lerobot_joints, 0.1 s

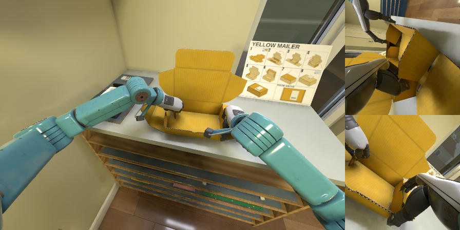R joints 56 22 -53 123 6 -101 60, 533 -84 956, 31 3 -95, 95 -6 31, 79, tips 15 -3 124, 21 90 126, 3 93 125. L joints 66 38 -56 100 58 -54 -44, 614 127 927, 63 8 -78, -13 99 0, 0, tips 18 -41 124, 24 -54 125, 4 -51 124. Torso joints 255. Base. Head 14 43. Camera 169 21 1315, 71 18 -68, 25 -97 0
{"right_j1.pos": 56.2, "right_j2.pos": 21.6, "right_j3.pos": -52.6, "right_j4.pos": 123.0, "right_j5.pos": 5.6, "right_j6.pos": -100.9, "right_j7.pos": 60.1, "right_grip.pos": 82, "right_thumb_x.pos": 14.5, "right_thumb_y.pos": -2.6, "right_thumb_z.pos": 124.4, "right_index_x.pos": 21.3, "right_index_y.pos": 89.7, "right_index_z.pos": 125.8, "right_middle_x.pos": 3.2, "right_middle_y.pos": 93.0, "right_middle_z.pos": 124.8, "left_j1.pos": 66.0, "left_j2.pos": 38.5, "left_j3.pos": -55.6, "left_j4.pos": 100.3, "left_j5.pos": 58.2, "left_j6.pos": -53.7, "left_j7.pos": -43.9, "left_grip.pos": 0, "left_thumb_x.pos": 17.9, "left_thumb_y.pos": -40.8, "left_thumb_z.pos": 123.9, "left_index_x.pos": 23.6, "left_index_y.pos": -53.8, "left_index_z.pos": 125.2, "left_middle_x.pos": 4.1, "left_middle_y.pos": -51.1, "left_middle_z.pos": 123.9, "t1.pos": 255.1, "forward.pos": 0.0, "left.pos": 0.0, "turn_left.pos": 0.0, "pan.pos": 14.4, "tilt.pos": 42.9}

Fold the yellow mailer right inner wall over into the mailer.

{"right_j1.pos": 57.2, "right_j2.pos": 20.7, "right_j3.pos": -52.8, "right_j4.pos": 120.6, "right_j5.pos": 6.6, "right_j6.pos": -100.8, "right_j7.pos": 59.0, "right_grip.pos": 60, "right_thumb_x.pos": 16.1, "right_thumb_y.pos": 19.8, "right_thumb_z.pos": 124.9, "right_index_x.pos": 20.9, "right_index_y.pos": 77.3, "right_index_z.pos": 125.8, "right_middle_x.pos": 4.2, "right_middle_y.pos": 91.3, "right_middle_z.pos": 125.8, "left_j1.pos": 65.8, "left_j2.pos": 38.0, "left_j3.pos": -56.1, "left_j4.pos": 99.2, "left_j5.pos": 58.8, "left_j6.pos": -53.6, "left_j7.pos": -44.7, "left_grip.pos": 0, "left_thumb_x.pos": 20.4, "left_thumb_y.pos": -66.6, "left_thumb_z.pos": 111.3, "left_index_x.pos": 19.4, "left_index_y.pos": -36.4, "left_index_z.pos": 117.2, "left_middle_x.pos": 4.1, "left_middle_y.pos": -48.8, "left_middle_z.pos": 122.9, "t1.pos": 254.6, "forward.pos": -0.1, "left.pos": -0.2, "turn_left.pos": 0.0, "pan.pos": 14.4, "tilt.pos": 42.9}
